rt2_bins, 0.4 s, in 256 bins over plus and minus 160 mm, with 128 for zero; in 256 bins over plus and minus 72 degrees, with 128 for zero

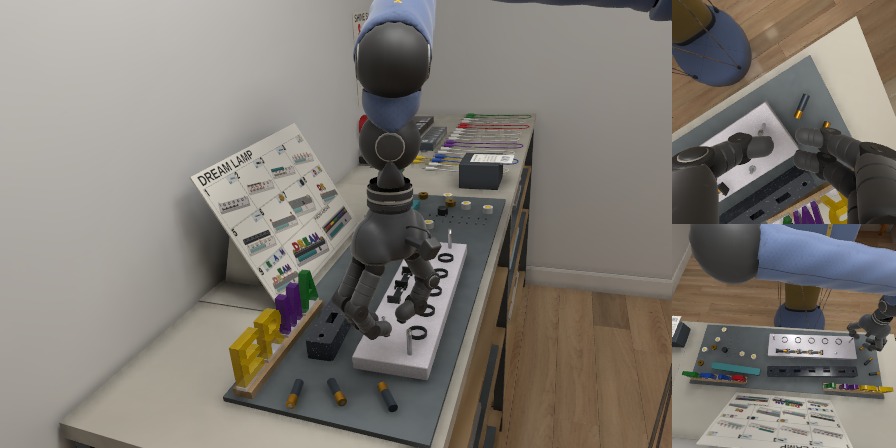R 573 230 962, 3 5 -100, 58 81 6, 23, tips 0 -23 159, 15 22 160, -15 22 160. Base. Camera 372 836 1392, 37 -84 -39, -92 -37 -9

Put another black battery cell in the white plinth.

0 123 162 95 129 127 101 216 128 128 128 128 128 128 128 128 128 128 128 128
